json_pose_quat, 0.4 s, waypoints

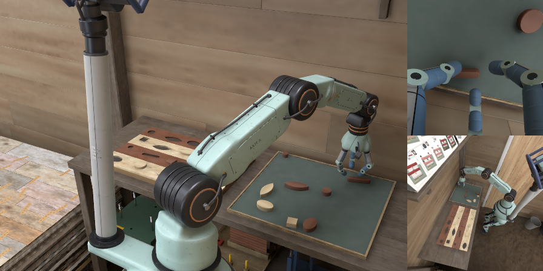R 631 -219 76, 4 0 -100, 21 98 1, 43, tips 0 -29 147, 26 14 147, -26 15 147. Base. Camera -693 -471 904, 74 47 -48, 52 -85 -3
{"arm": {"position": [0.631, -0.219, 0.076], "rotation": [0.019, 0.107, 0.994, 0.002], "gripper": 0.043, "thumb": [0.000, -0.029, 0.147], "index": [0.026, 0.014, 0.147], "middle": [-0.026, 0.015, 0.147]}, "base": [0.000, 0.000, 0.000]}

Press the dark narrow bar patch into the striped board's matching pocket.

{"arm": {"position": [0.631, -0.221, 0.075], "rotation": [0.019, 0.107, 0.994, 0.003], "gripper": 0.044, "middle": [-0.027, 0.015, 0.147]}, "base": [0.004, -0.009, 0.000]}
